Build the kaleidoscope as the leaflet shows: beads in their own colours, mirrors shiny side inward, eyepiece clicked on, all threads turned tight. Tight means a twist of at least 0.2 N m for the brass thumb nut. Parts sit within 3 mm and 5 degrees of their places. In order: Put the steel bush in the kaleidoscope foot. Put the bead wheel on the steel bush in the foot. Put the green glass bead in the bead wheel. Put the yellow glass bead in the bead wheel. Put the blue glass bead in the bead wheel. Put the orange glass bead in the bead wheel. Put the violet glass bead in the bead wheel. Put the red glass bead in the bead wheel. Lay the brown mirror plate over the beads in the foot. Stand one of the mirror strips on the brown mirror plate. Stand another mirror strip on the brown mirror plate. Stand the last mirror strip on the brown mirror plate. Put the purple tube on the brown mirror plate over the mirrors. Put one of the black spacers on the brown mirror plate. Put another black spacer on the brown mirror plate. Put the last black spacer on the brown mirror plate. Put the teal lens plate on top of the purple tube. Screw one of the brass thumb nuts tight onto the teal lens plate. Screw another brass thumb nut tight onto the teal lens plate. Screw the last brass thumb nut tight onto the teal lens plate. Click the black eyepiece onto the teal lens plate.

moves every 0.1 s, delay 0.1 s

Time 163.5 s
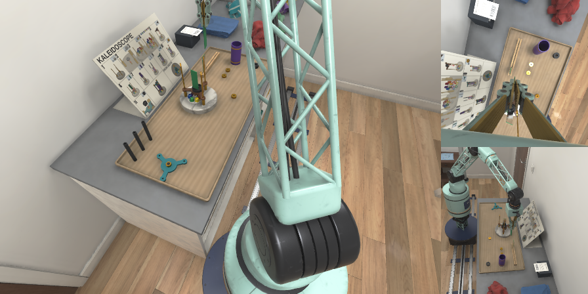C554 R481604491500600503597501478002e507477385

R493474444497492500500
R493477443496492500500
R493484442496492500500
R492493444497494500500
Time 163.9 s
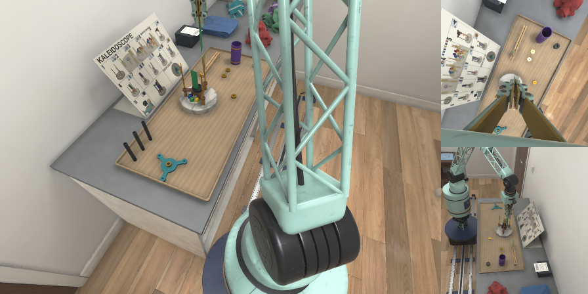C554 R478593467500600503599501490002e508460364

R494510454497496499500
R496526468
R497543485
R499551496
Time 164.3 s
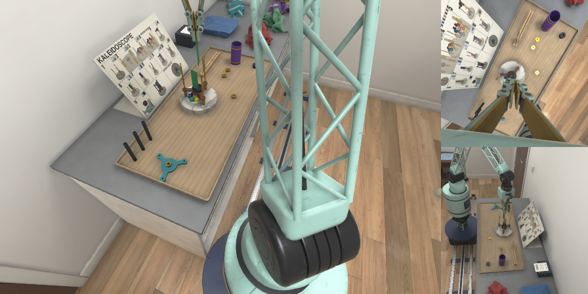C554 R476600449501600502600499495002e508453351

R500551501
R501545500
R500532500
R500521500
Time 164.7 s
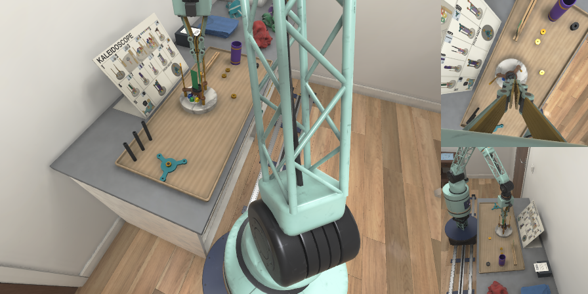C554 R476620449501600499600499495002e504460362

R500511500
R500504500
hold
R500500500
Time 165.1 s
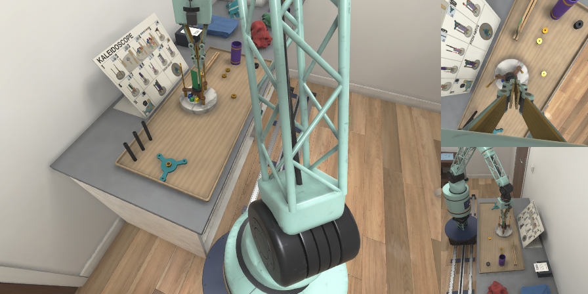C554 R476625449500600500600500495002e503462365

hold
hold
R499501500
R498502500
R498502500
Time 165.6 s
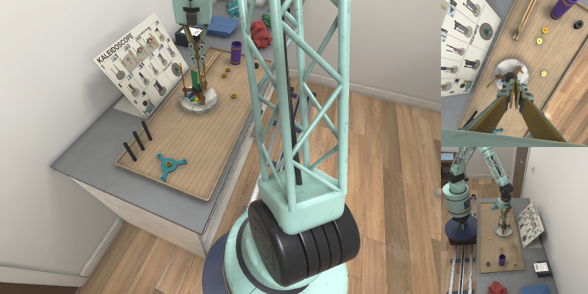C554 R476625449500600500600500495002e503462365

R498501499
R499502499500499501500
R500503500
R501504500
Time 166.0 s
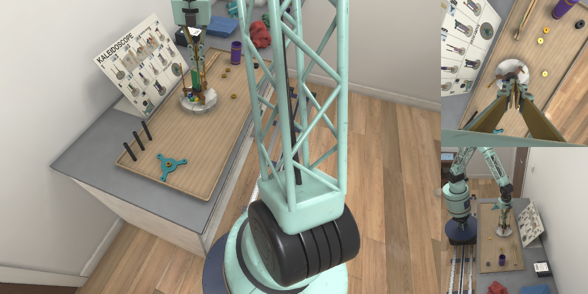C554 R475626449500600500600500495002e503462365

R501504500
R501505500
R500505500
R500506500
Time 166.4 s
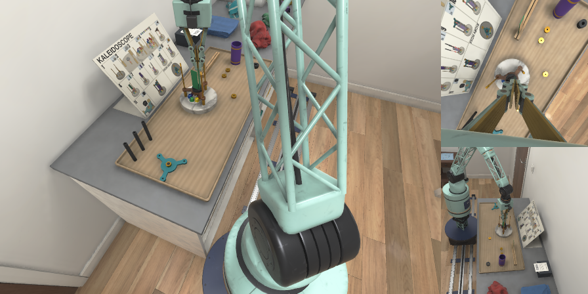C554 R475628449499600500600501495002e503463366

R500505500
hold
hold
R500501500500500500510
R500501500500500500505
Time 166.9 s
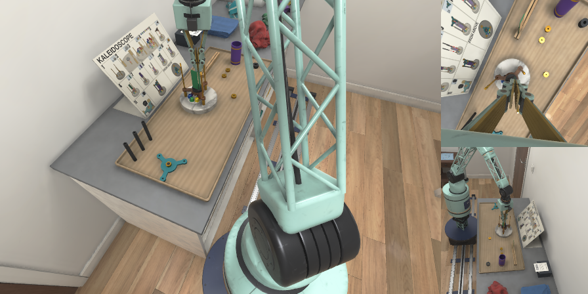C554 R475629449500600500600500495002e503464367

hold
hold
hold
hold
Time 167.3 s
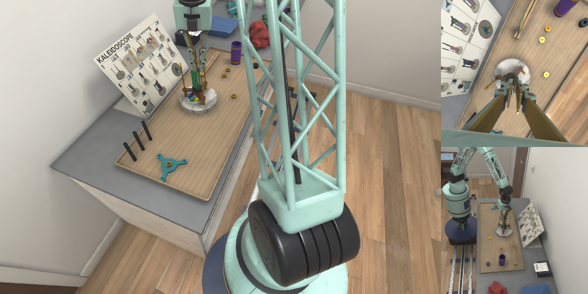C554 R475630449500600500600500495011e503464367

hold
hold
R500501500500500500489
hold
